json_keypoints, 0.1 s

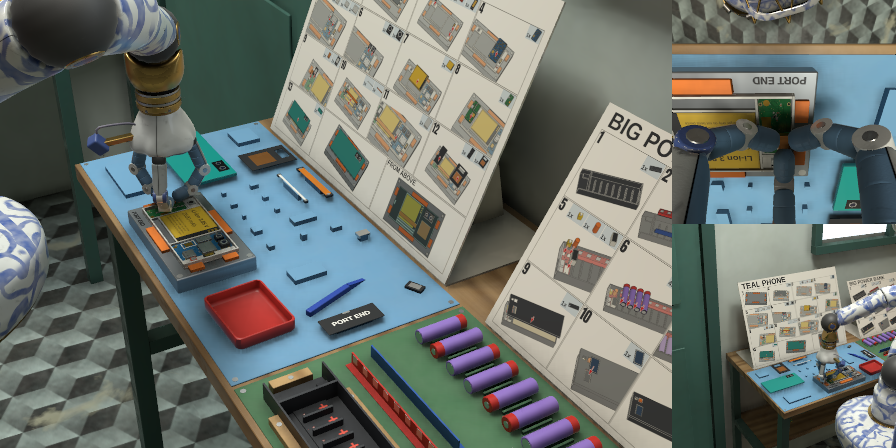R 394 -54 33, 0 1 -100, 69 73 0, 9, tips 0 -13 133, 12 6 133, -10 6 133. Base. Camera -206 -1054 717, 57 62 -53, 73 -68 0
{"arm": {"points": [394.4, -54.9, 153.3, 384.4, -64.9, 33.3, 404.5, -43.7, 33.4], "thumb": [0.0, -12.7, 132.7], "index": [11.5, 6.2, 132.8], "middle": [-10.4, 6.1, 133.0]}, "base": [0.0, 0.0, 0.000]}

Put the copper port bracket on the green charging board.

{"arm": {"points": [395.0, -55.1, 150.3, 387.7, -61.5, 30.3, 401.4, -46.9, 30.4], "thumb": [0.0, -9.6, 130.7], "index": [6.5, 3.3, 129.0], "middle": [-5.9, 3.2, 129.7]}}
